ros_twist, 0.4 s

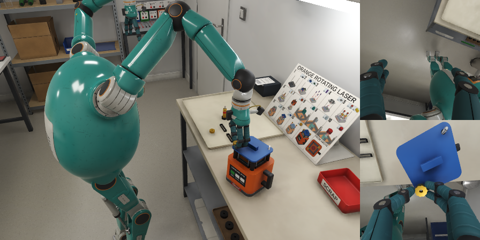R 347 -472 185, 1 0 -100, -29 -96 0, 19, tips 0 -19 145, 12 17 146, -12 18 147. L 300 300 391, 0 0 -100, 0 -100 0, 126, tips 0 75 145, 12 -74 147, -12 -74 147. Base. Camera -184 -1015 772, 41 73 -55, 86 -51 -3

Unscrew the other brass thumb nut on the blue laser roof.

right_twist: {linear: {x: 0.000, y: 0.000, z: 0.000}, angular: {x: 0.00, y: 0.00, z: 0.01}}
right_gripper: {position: 0.027}
right_thumb: {thumb_x: 0.000, thumb_y: -0.008, thumb_z: 0.001}
right_index: {index_x: 0.000, index_y: 0.004, index_z: 0.000}
right_middle: {middle_x: 0.000, middle_y: 0.009, middle_z: 0.001}
left_twist: {linear: {x: 0.000, y: 0.000, z: 0.000}, angular: {x: 0.00, y: 0.00, z: 0.00}}
left_gripper: {position: 0.126}
left_thumb: {thumb_x: 0.000, thumb_y: 0.000, thumb_z: 0.000}
left_index: {index_x: 0.000, index_y: 0.000, index_z: 0.000}
left_middle: {middle_x: 0.000, middle_y: 0.000, middle_z: 0.000}
cmd_vel: {linear: {x: 0.000, y: 0.000}, angular: {z: 0.000}}
